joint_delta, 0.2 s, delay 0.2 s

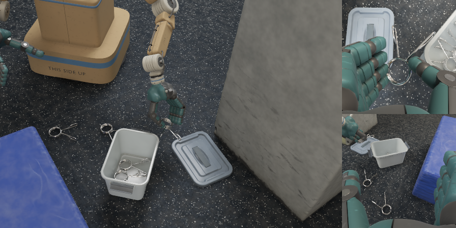R joints 42 14 109 61 -73 44, 660 6 456, 37 83 -41, 92 -39 5, 156, tips 0 -96 181, 43 93 184, 14 93 184, -14 93 184, -43 93 184. L joints 19 49 86 19 -54 144, 604 611 207, 45 37 -81, 64 -77 0, 40, tips 0 32 178, 43 -34 183, 14 -34 183, -14 -34 183, -43 -34 183. Torso joints 20. Camera 1731 715 1454, -68 -6 -73, -16 98 8

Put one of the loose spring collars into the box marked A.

L609494469571452485485t500485496i500507498m500507498r500507498l500508498
